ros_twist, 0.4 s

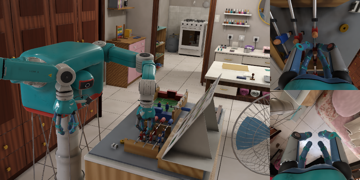R 270 -367 181, 0 -1 -100, 1 -100 1, 27, tips 0 -20 123, 21 0 123, 0 20 123, -21 0 123. L 469 -45 74, 0 0 -100, -70 -71 -1, 14, tips 0 14 123, 15 0 123, 0 -14 123, -13 0 123. Base. Camera 852 -1131 675, -36 87 -33, 92 39 4

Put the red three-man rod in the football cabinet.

right_twist: {linear: {x: 0.000, y: 0.000, z: 0.000}, angular: {x: 0.00, y: 0.00, z: 0.00}}
right_gripper: {position: 0.027}
right_thumb: {thumb_x: 0.000, thumb_y: 0.000, thumb_z: 0.000}
right_index: {index_x: 0.000, index_y: 0.000, index_z: 0.000}
right_middle: {middle_x: 0.000, middle_y: 0.000, middle_z: 0.000}
right_ring: {ring_x: 0.000, ring_y: 0.000, ring_z: 0.000}
left_twist: {linear: {x: 0.001, y: 0.000, z: 0.112}, angular: {x: 0.00, y: 0.00, z: 0.00}}
left_gripper: {position: 0.000}
left_thumb: {thumb_x: 0.000, thumb_y: 0.000, thumb_z: 0.000}
left_index: {index_x: 0.000, index_y: 0.000, index_z: 0.000}
left_middle: {middle_x: 0.000, middle_y: 0.000, middle_z: 0.000}
left_ring: {ring_x: 0.000, ring_y: 0.000, ring_z: 0.000}
cmd_vel: {linear: {x: 0.000, y: 0.000}, angular: {z: 0.000}}
